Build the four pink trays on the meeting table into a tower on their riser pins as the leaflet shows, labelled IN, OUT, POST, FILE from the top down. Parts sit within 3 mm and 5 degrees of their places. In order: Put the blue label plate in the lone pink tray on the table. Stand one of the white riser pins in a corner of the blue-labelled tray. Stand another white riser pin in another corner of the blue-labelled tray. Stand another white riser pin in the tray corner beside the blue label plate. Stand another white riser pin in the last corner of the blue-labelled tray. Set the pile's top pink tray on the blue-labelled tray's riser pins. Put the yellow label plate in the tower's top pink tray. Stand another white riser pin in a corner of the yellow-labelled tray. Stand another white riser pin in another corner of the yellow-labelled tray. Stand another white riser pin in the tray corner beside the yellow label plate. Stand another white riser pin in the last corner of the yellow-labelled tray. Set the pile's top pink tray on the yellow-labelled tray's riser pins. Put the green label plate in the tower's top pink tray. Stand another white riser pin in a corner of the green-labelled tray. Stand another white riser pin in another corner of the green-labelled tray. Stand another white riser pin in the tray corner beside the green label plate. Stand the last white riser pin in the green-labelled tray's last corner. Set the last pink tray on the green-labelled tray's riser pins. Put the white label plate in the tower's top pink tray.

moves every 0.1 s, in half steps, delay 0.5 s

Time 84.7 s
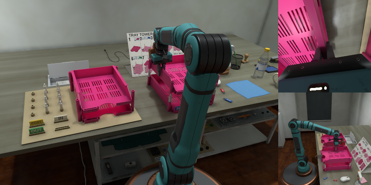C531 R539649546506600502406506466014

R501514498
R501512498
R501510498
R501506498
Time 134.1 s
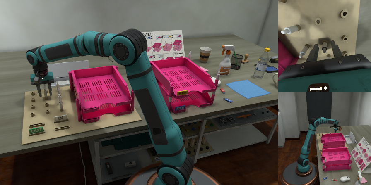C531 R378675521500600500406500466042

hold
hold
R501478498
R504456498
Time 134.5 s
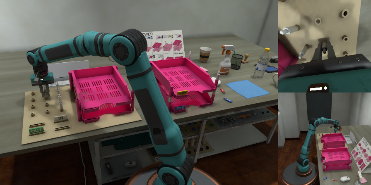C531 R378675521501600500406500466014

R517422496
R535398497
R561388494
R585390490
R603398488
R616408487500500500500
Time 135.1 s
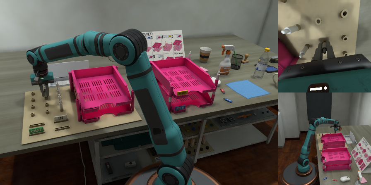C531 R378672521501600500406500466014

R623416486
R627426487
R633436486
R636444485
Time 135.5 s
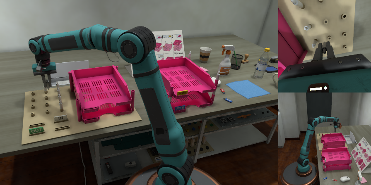C531 R388655520500600500406500467014

R641452484
R641458484
R644464483
R646470484
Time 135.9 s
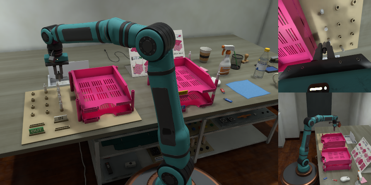C531 R407642518500600500406500467014

R646474484
R646478484
R646482484
R647486483
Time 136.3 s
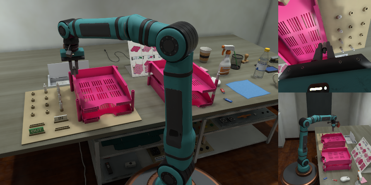C531 R432634516500600500406500467014

R648488484
R647488483
R646488484
R646488484
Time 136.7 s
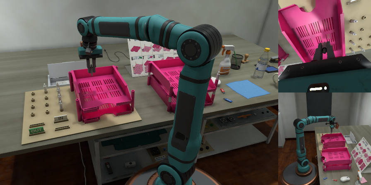C531 R452631514500600500406500467014

R647488486
R647488486
R646490484
R647490483
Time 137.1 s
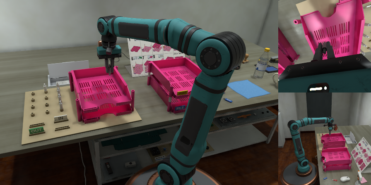C531 R475630512499600500406499467014

R647492483
R647492483
R646496484
R646500484
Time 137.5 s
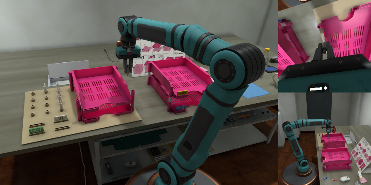C531 R498628510499600499406499467014

R643510485
R633520486
R600532488
R566538493
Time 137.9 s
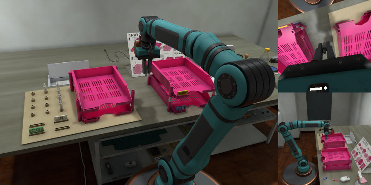C531 R521627507499600500406499467014

R533530497
hold
hold
hold
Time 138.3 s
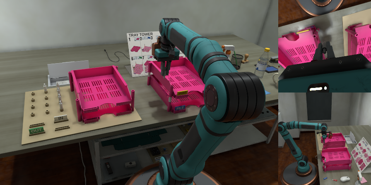C531 R543629505499600500406499467014

R503498499
hold
R503504499
R500514500
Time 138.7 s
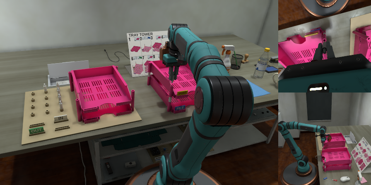C531 R549634505500600500406500467014

R500524500
R500532500
R501534498
R501532498
R501524498
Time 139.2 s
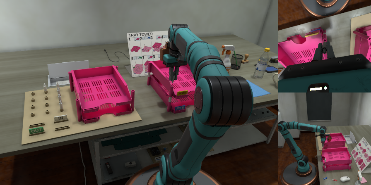C531 R549634505500600500406500467014

hold
R501506498
hold
hold
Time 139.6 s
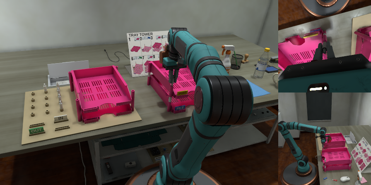C531 R549639505500600500406500467014

hold
hold
R500500500
hold
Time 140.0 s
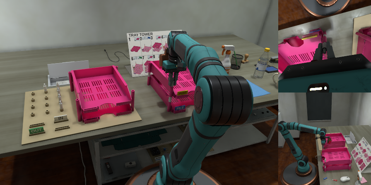C531 R549642505500600500406500467014

hold
R498502499500500500528
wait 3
R503486499
R503466499
R490438501
R471414505
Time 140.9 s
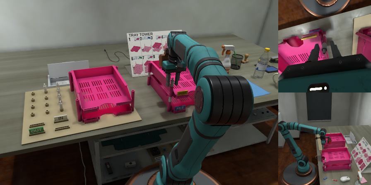C531 R549642505500600500406500467042

R437414512
R403434518
R375462524
R359484526
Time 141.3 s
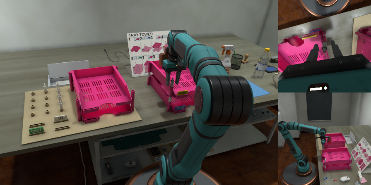C531 R549638505500600500406500467042

R354498527
R352506526
R351512528
R350516527
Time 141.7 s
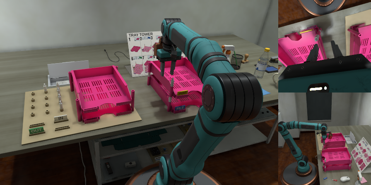C531 R536627507501600500406501467042

R350518527
R350518527
R352520526
R352520526
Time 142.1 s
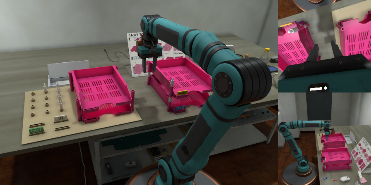C531 R513627512501600500406501467042

R352520526501500503500
R352518526
R352518526
R352520526
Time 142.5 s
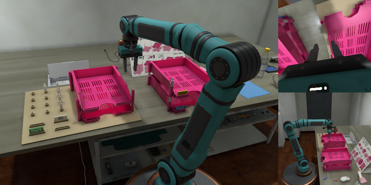C531 R486630516501600500406501466042

R352520526
R351522528
R353522529
R354522527
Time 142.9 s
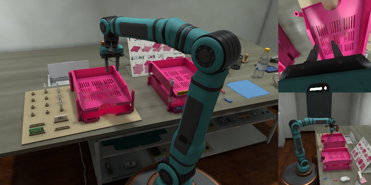C531 R466632520501600500406501467042

R354524527
R354524527
R354526527
R357528527
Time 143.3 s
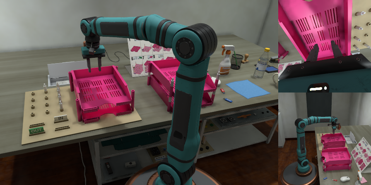C531 R439636525501600500406501466042

R357530527
R358532528
R359538526
R362544525
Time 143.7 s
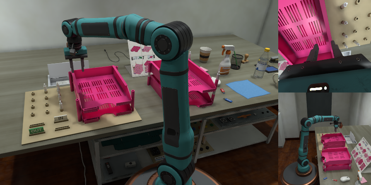C531 R416640529501600500406501467042

R369554525
R382568524
R407574519
R441572510
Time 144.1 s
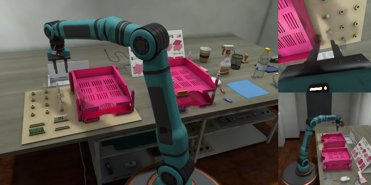C531 R393646533501600500406501466042

R471554505
hold
hold
hold
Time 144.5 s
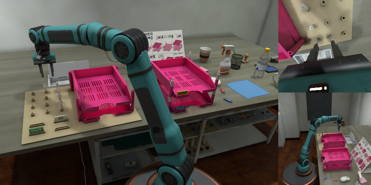C531 R376655537501600500406501466042

hold
hold
hold
R503496499
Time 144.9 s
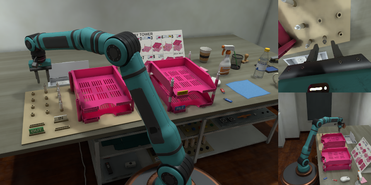C531 R372662537500600500406500467042

R503494499
hold
hold
R503496499
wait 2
R503512499
R503530499
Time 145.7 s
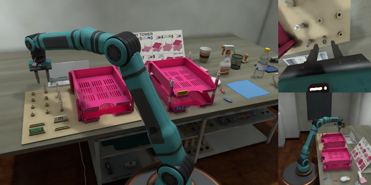C531 R372662537500600500406500467042

R503552499
R503562499
R503558499
R503544499
R503526499
hold
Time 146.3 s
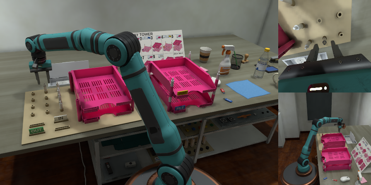C531 R372666537500600500406500467042

hold
R503496499500500500460
R503496499500500500460
R503496499500500500460
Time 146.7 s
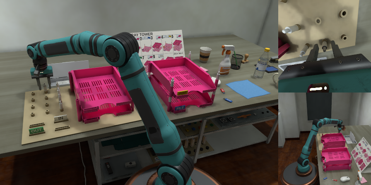C531 R372675537500600500406500467042

hold
hold
hold
R501478498
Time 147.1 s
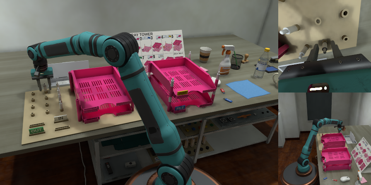C531 R372675537500600500406500467019

R503456499
R511422502
R526398505
R548384510
R570380517
R591388521
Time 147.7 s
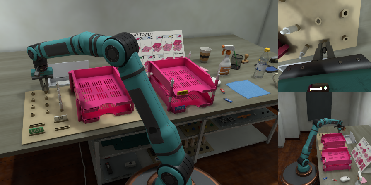C531 R372674537500600500406500467014

R604400524
R614412526
R622422529
R628434530
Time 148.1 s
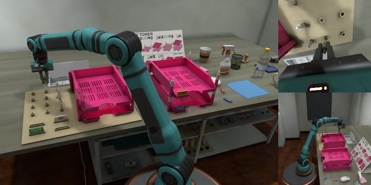C531 R376659538500600500406500467014

R632442531
R637452531
R639458532
R641466532
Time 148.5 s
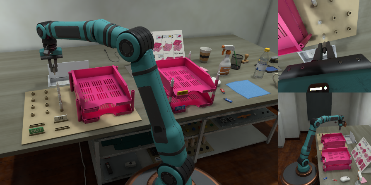C531 R392643543500600500406500467014

R641472532
R643476533
R643478533
R643482533
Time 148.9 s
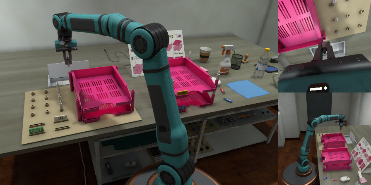C531 R413635548500600500406500467014

R642486534
R643488533
R644490536
R645488534
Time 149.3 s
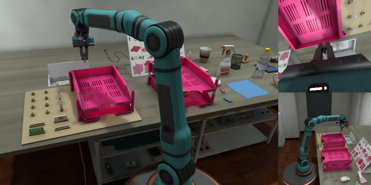C531 R435630553500600500406500467014

R643490533
R643490533
R643490533
R642492534
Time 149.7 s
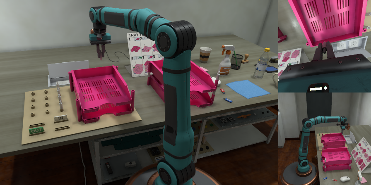C531 R458629559500600500406500467014

R643494533
R643498533
R642502534
R636510533
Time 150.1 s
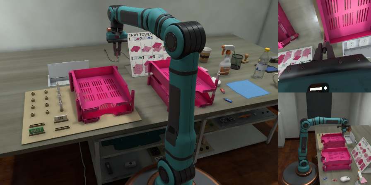C531 R480627565500600500406499467014

R626520529
R596532521
R563538512
R531530508
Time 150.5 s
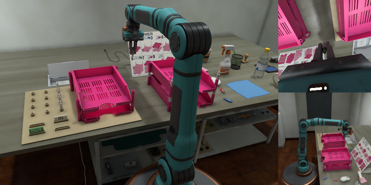C531 R503627571499600500406499467014

hold
R503504499
hold
hold
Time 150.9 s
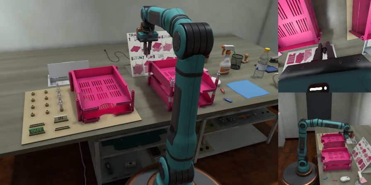C531 R522630575500600500406499467014

hold
hold
R498498496
hold
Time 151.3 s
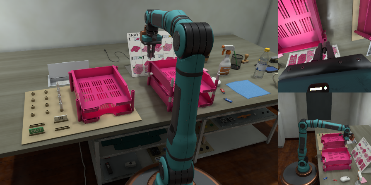C531 R524634576500600500406500467014

R498498496
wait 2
R499508497
R499518497
R499528497
R501532498
R501532498
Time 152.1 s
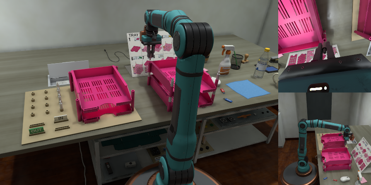C531 R524634576500600500406500467014

R501530498
R499520497
R499510497
hold
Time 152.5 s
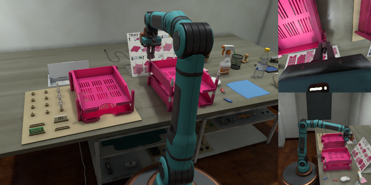C531 R524637576500600500406500467014

hold
R499498497500500500528
hold
hold
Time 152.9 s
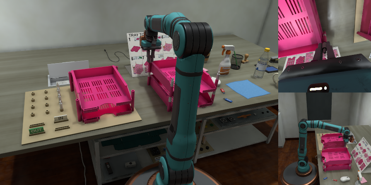C531 R524642576500600500406500467014

hold
R501494498
R500478500
R497456498500500500508
R485428490
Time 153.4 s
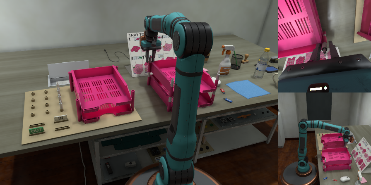C531 R524642576500600500406500467042

R468412479
R438420460
R412442445501500498500
R389468433
